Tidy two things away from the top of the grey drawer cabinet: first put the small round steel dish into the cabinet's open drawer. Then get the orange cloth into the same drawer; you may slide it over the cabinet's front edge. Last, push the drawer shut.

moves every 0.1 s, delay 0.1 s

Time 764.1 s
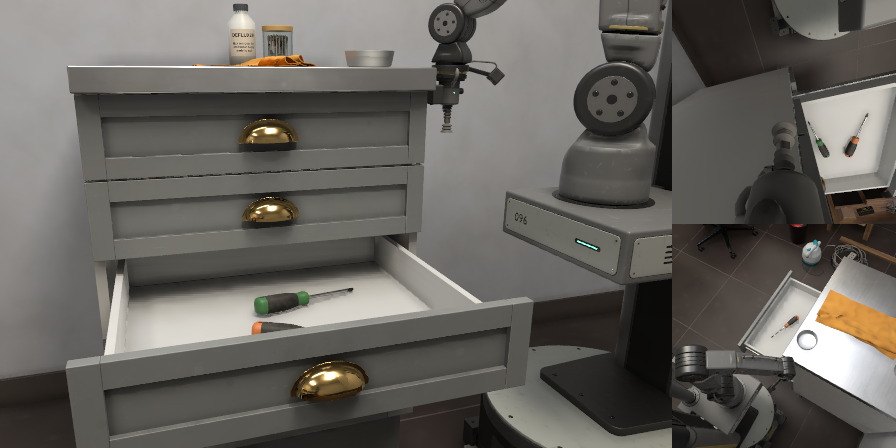C517 R555536529500600500531500405040e615434491

hold
R500498500
R500492500e500492500
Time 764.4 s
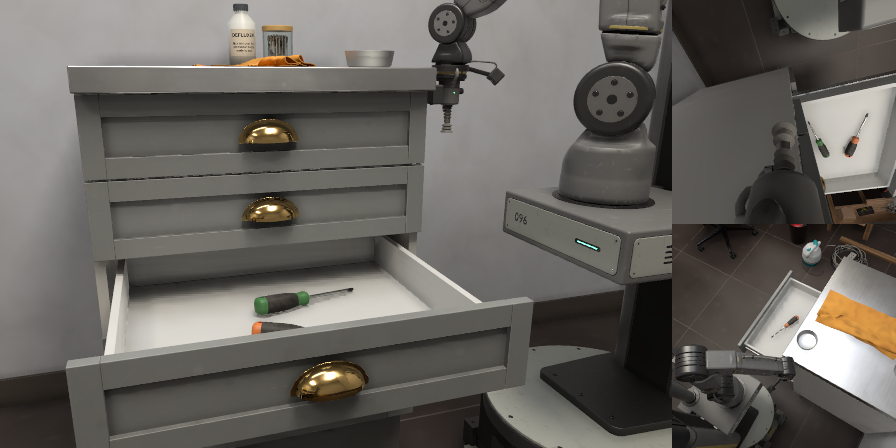C517 R555536529500600500531500405040e615434491

R500485500e499484501
R500480500e500480500
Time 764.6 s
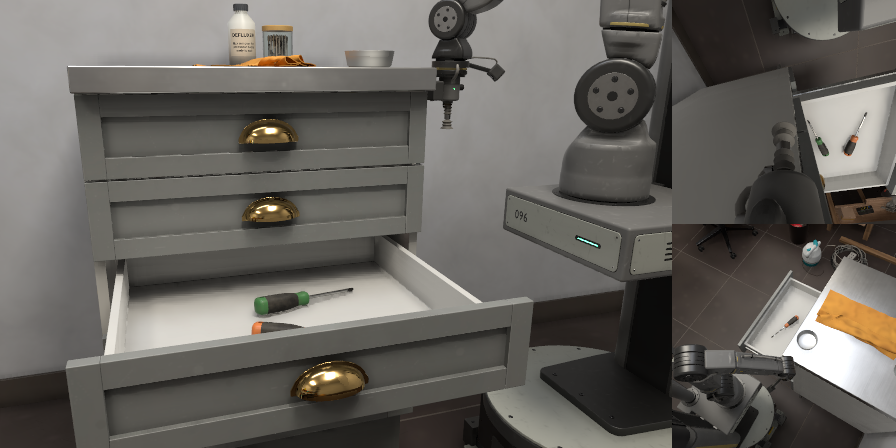C517 R555532529500600500531500405040e615431491

R500475500e503480498
R500475500e503480498
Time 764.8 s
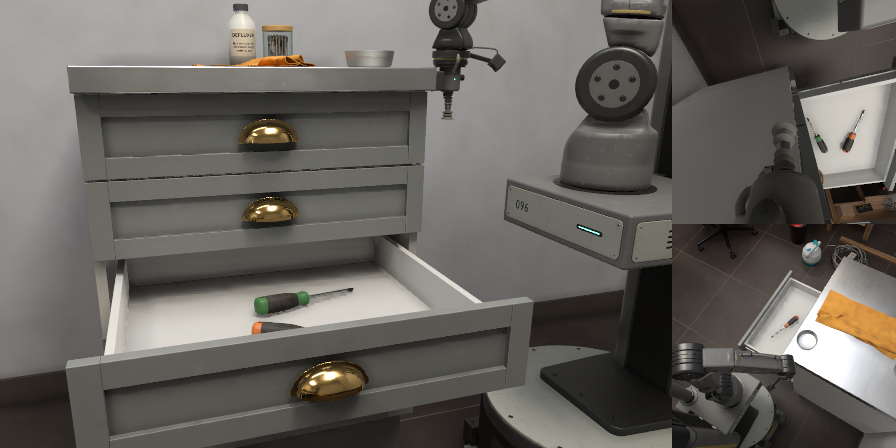C517 R555527529500600500531500405040e615426491

R500479500e500480500
R500481500e499480501
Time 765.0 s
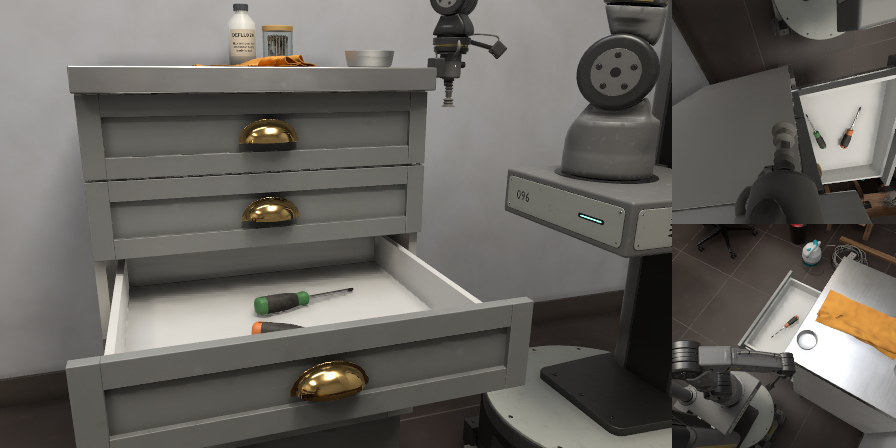C517 R555522529500600500531500405040e616422491

R500480500e500480500
R500481500e500480500
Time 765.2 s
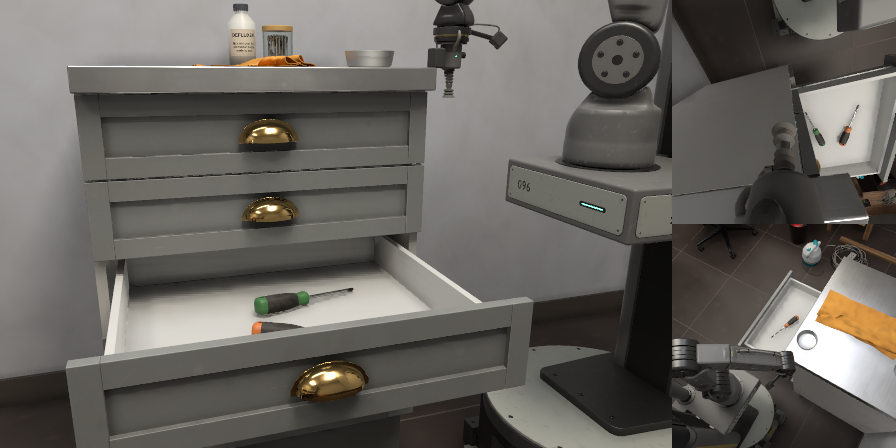C517 R555517529500600500531500405040e616417491

R500481500e499480500
R500480500e500480500
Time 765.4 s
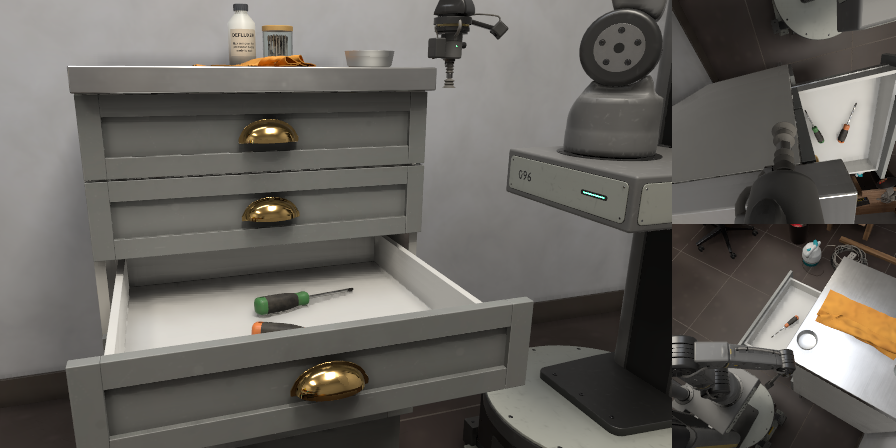C517 R555513529500600500531500405040e616413491

R500481500e500480500
R500485500e498480501
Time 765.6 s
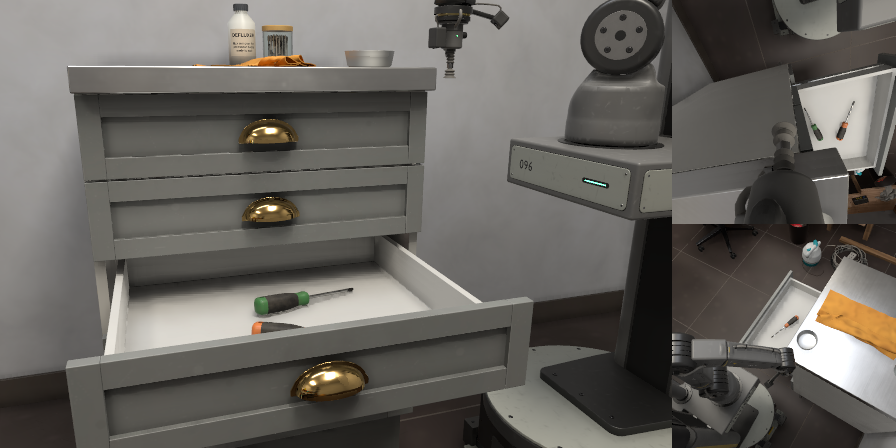C517 R555508529500600500531500405040e616408491

R500490500e496484502
hold
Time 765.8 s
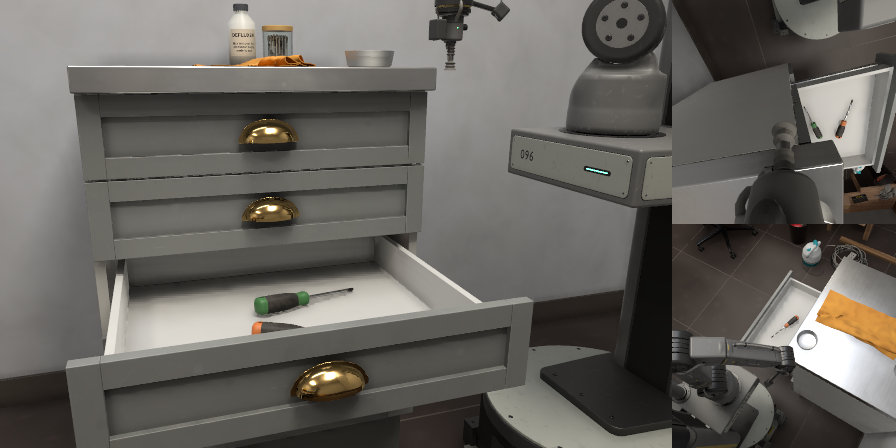C517 R555506529500600500531500405040e615404491

R500500500
hold
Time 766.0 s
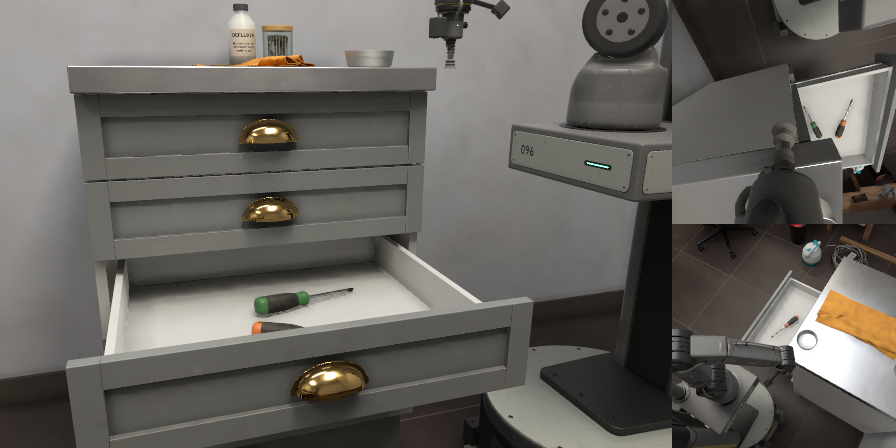C517 R555506529500600500531500405040e614404491

hold
R499493500500503500500
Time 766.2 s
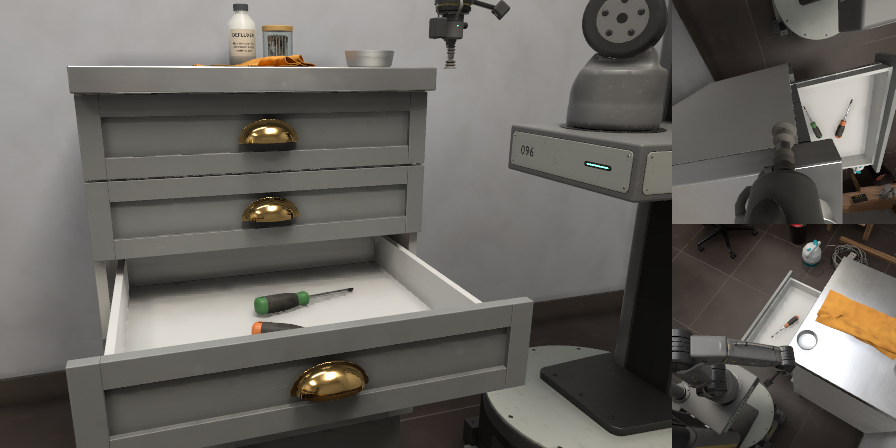C517 R555506529500600500531500405040e614404491

R498485499500507500500
R496478499500512500500
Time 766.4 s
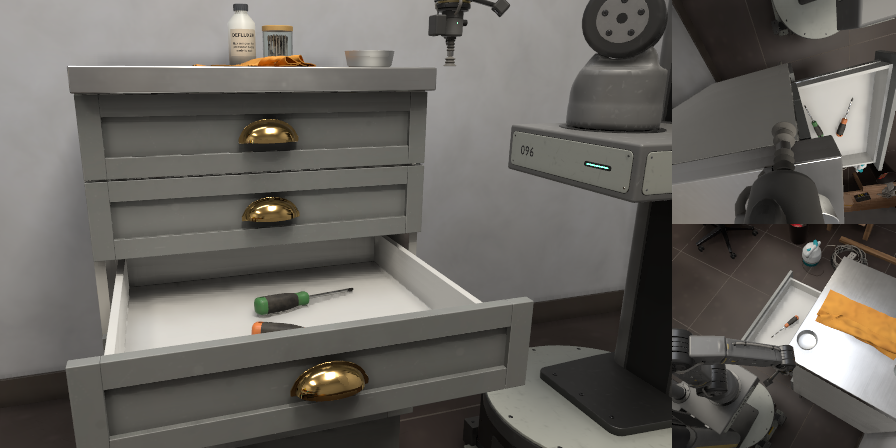C517 R555503528500600500526500404040e616404490

R494472499500515500500
R492471498500517500500
